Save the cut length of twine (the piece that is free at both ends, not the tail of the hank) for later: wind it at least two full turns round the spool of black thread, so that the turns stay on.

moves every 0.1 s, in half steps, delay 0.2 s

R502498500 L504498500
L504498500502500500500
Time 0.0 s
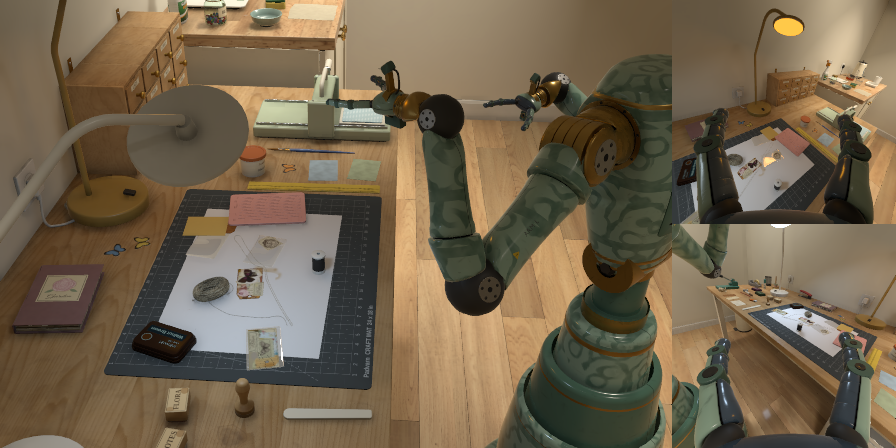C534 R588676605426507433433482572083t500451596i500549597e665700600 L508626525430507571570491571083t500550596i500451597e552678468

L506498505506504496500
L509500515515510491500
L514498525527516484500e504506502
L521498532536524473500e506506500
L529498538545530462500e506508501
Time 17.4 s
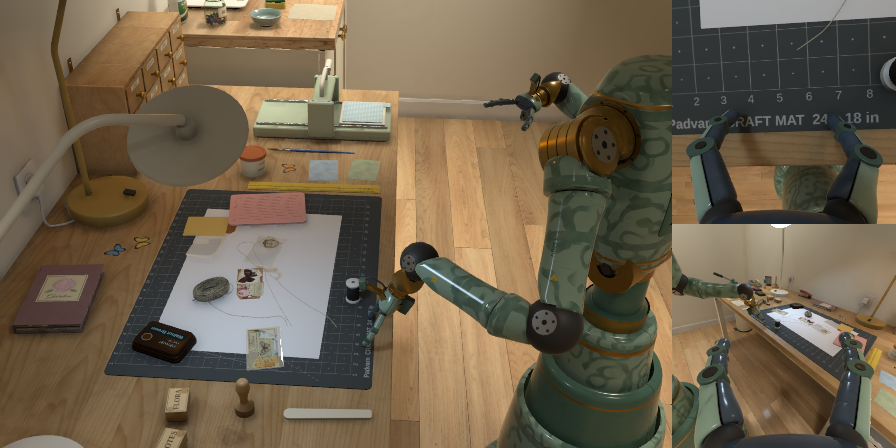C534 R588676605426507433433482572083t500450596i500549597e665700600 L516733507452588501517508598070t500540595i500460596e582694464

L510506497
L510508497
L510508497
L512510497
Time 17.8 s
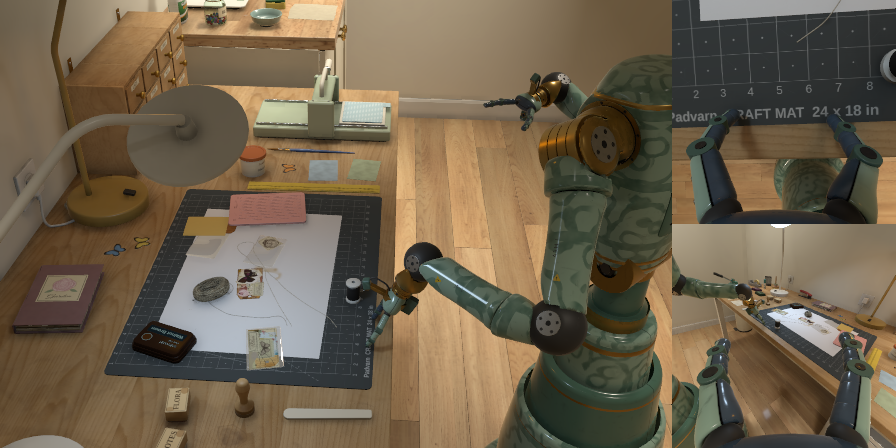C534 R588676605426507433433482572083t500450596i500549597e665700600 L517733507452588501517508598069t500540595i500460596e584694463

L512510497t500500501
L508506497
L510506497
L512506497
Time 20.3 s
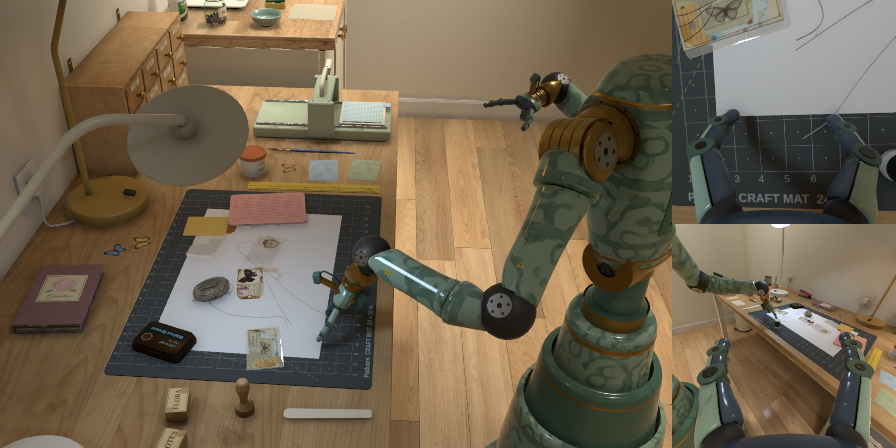C534 R588676605426507433433482572083t500450596i500549597e666700600 L495732508453588499518510598070t500541596i500460596e566691470

hold
L508502497502502502500
L514504495
L512504495
L506506498
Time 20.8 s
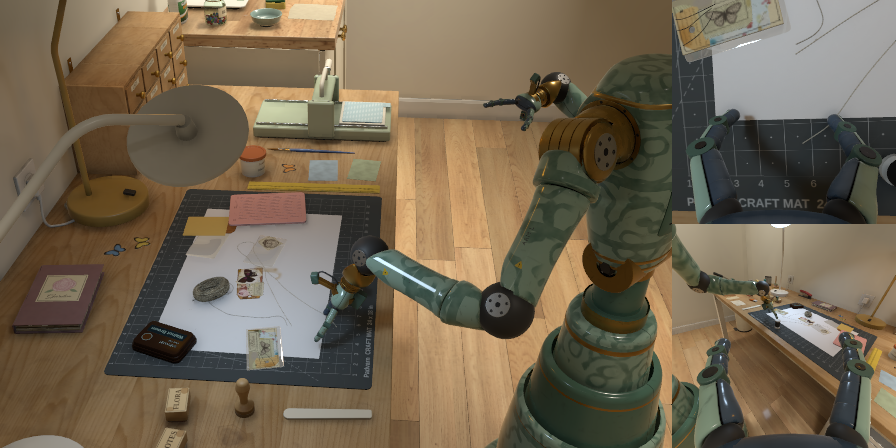C534 R588676605426507433433482572083t500450596i500549597e666700600 L495732508453588499518510598070t500541596i500460596e566691470

L502506500
L500504500
L502502500
hold
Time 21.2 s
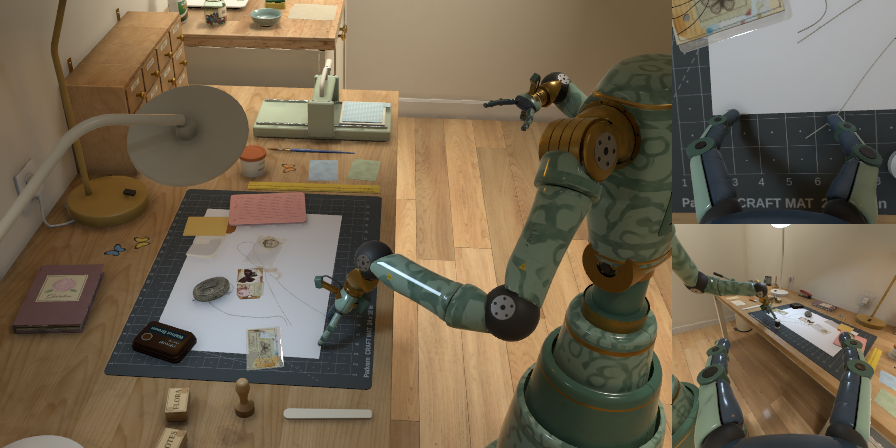C534 R588676605426507433433482572083t500450596i500549597e666700600 L496733507452588500518510598070t500541596i500460596e567692469

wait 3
L502502500500498500500
L504504500
L506504498
L510504497
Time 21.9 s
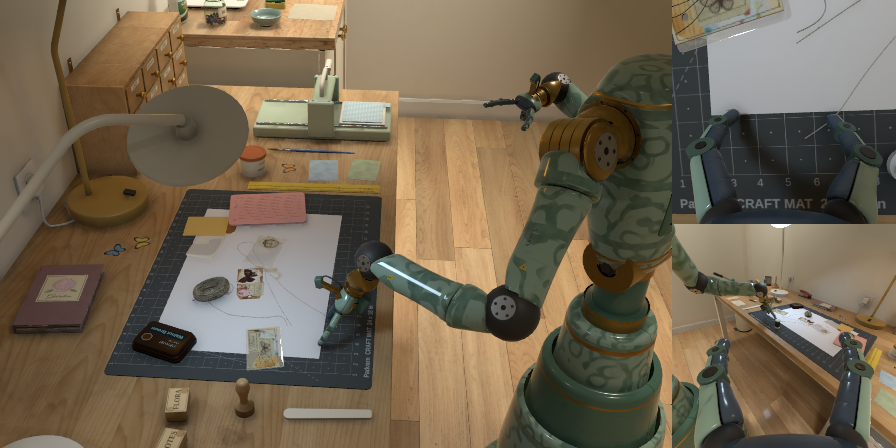C534 R588676605426507433433482572083t500450596i500549597e665700600 L496733508452588501518509598069t500540596i500460596e567692469

L514504497
L516504497t500501500
L520504496
L522502498
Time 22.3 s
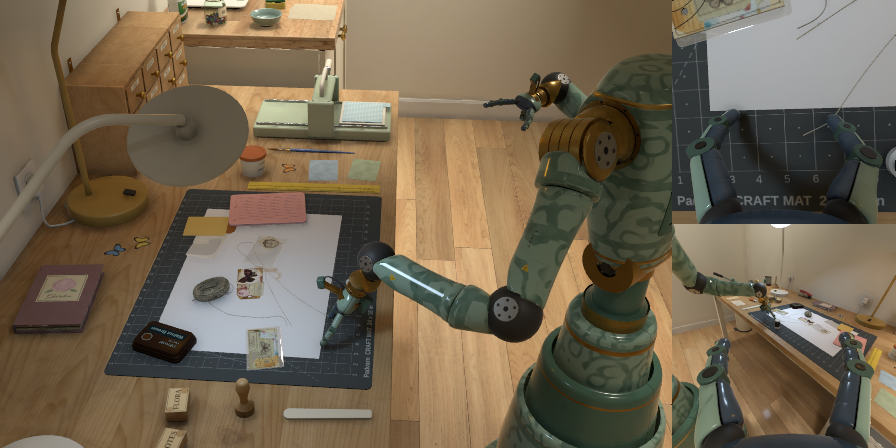C534 R588676605426507433433482572083t500450596i500549597e665700600 L497733507452588501517508598070t500540596i500460596e569692469

L524502498
L524502498
L526502496
L526502496
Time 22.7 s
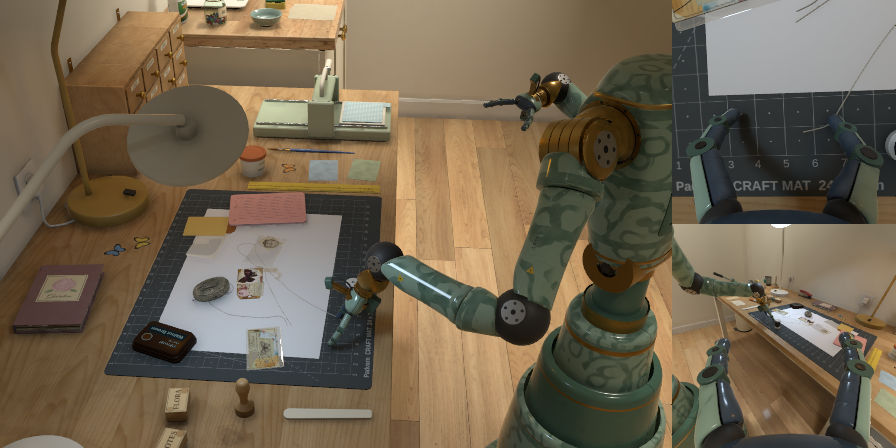C534 R588676605426507433433482572083t500450596i500549597e666700600 L501733507452588501517508598070t500541595i500460596e571693468

L526502496
L526502498
L526502498e511498491
L526502496
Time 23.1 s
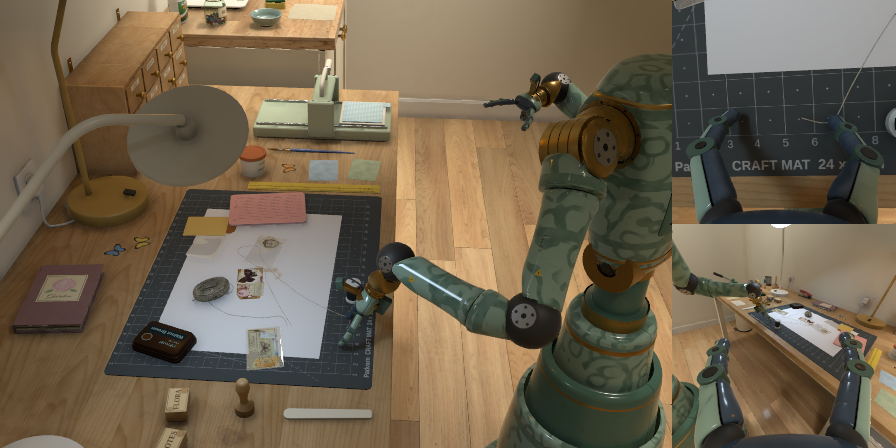C534 R588676605426507433433482572083t500450596i500549597e666700600 L506733507452588501517508598071t500541595i500460596e575693466

L524502496
L524502498t500499500
L526502496
L526502496t500499500
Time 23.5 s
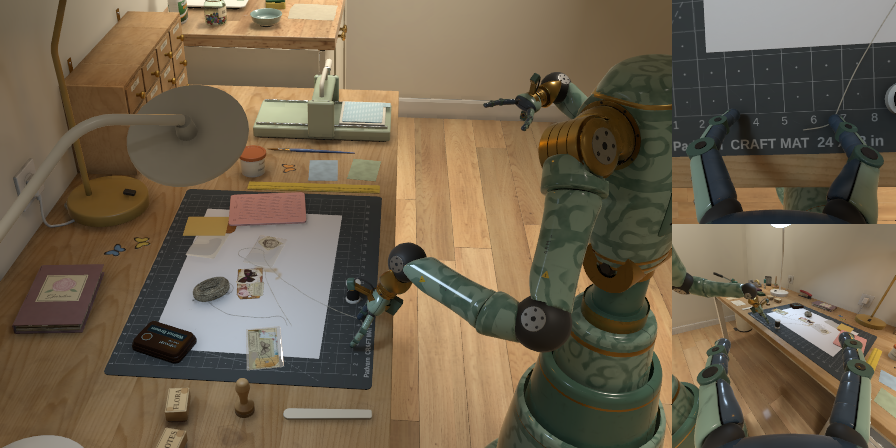C534 R588676605426507433433482572083t500450596i500549597e665700600 L511733507452588501517508598071t500541595i500460596e579693464

L520502496
L516502499
L512502499
L510502497
